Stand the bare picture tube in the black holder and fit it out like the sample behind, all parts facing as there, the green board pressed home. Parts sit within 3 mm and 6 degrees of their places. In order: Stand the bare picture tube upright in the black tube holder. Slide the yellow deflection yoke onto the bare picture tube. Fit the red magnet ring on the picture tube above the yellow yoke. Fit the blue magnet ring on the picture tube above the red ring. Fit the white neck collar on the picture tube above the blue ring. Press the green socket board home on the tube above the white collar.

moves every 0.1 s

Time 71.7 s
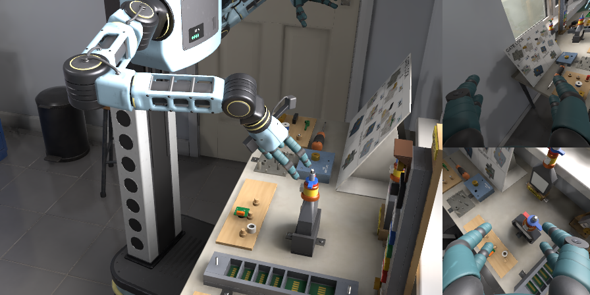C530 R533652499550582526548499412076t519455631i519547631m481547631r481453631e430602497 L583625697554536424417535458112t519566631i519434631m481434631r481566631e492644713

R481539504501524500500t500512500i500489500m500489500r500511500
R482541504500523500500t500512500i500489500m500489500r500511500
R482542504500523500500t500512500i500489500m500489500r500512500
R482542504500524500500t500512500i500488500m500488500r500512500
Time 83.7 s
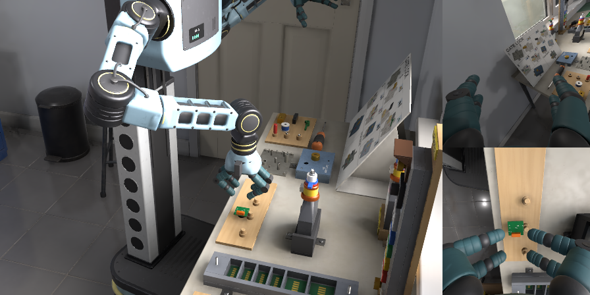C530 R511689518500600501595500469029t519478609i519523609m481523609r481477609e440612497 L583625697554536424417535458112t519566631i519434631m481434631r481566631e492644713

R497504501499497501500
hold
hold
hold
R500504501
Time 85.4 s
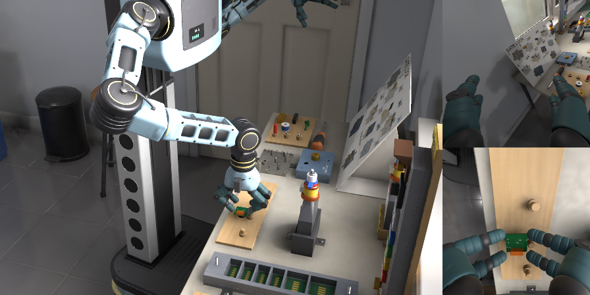C530 R511701518500600500596500470025t519480609i519521609m481521609r481479609e443617498 L583625697554536424417535458112t519566631i519434631m481434631r481566631e492644713

Rt500505500i500495500m500495500r500505500
Rt500505500i500495500m500495500r500505500
Rt500505500i500495500m500495500r500505500
Rt500505500i500495500m500495500r500505500
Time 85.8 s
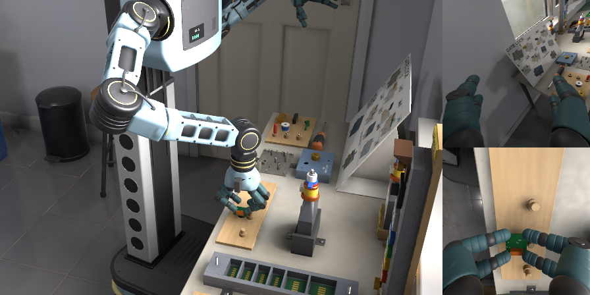C530 R511701518500600500596500470013t519486609i519515609m481515609r481485609e443617498 L583625697554536424417535458112t519566631i519434631m481434631r481566631e492644713

Rt500505500i500495500m500495500r500505500
Rt500505500i500495500m500500499r500500499
Rt500505500i500495500m500500499r500499499
Rt500505500i500495500r500499499
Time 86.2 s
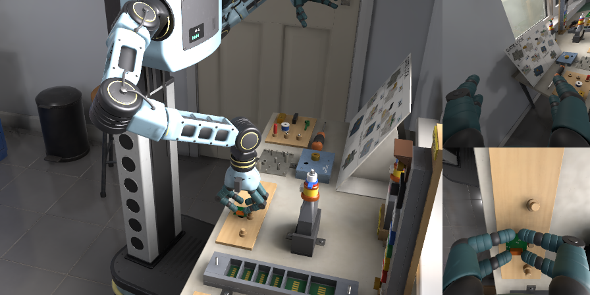C530 R511701518500600500596500470001t519492609i519509609m481515609r481485609e443617498 L583625697554536424417535458112t519566631i519434631m481434631r481566631e492644713

Rt500505500i500495500
Rt500502500i500497500
Rt500500499i500499499m500497499r500503499
Ri500499498
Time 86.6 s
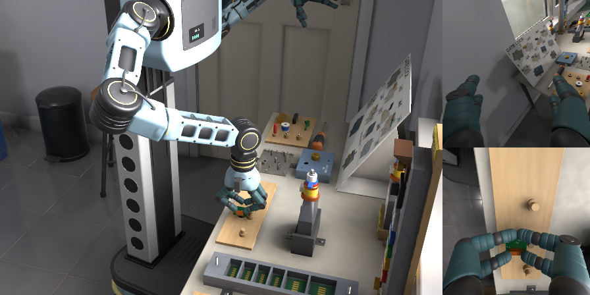C530 R511701518500600500596500470000t519494609i519507609m481514609r481486609e443617498 L583625697554536424417535458112t519566631i519434631m481434631r481566631e492644713

Rt500502499i500498498m500496499r500504499
Rt500502499
hold
hold
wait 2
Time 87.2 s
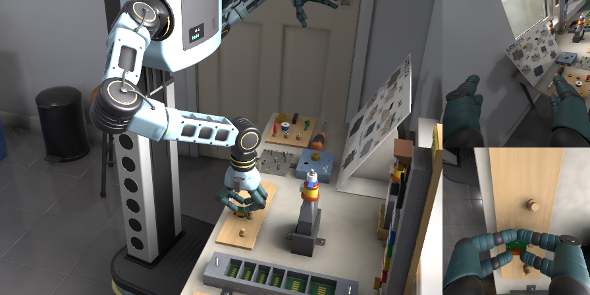C530 R511701518500600500596500470000t519494609i519507609m481513609r481487609e443617498 L583625697554536424417535458112t519566631i519434631m481434631r481566631e492644713

R499496500
R499493500
R500493500
hold
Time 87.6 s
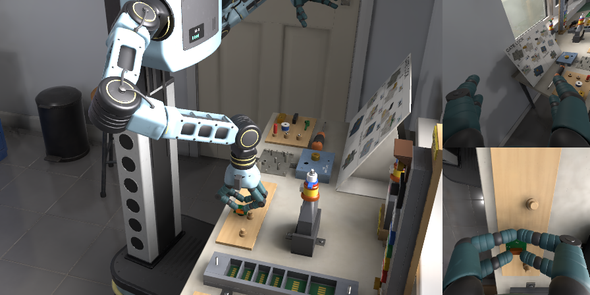C530 R511699518500600500596500470000t519494609i519507609m481513609r481487609e442616498 L583625697554536424417535458112t519566631i519434631m481434631r481566631e492644713

hold
R499499500
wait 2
R495500497499499500500
R491500494
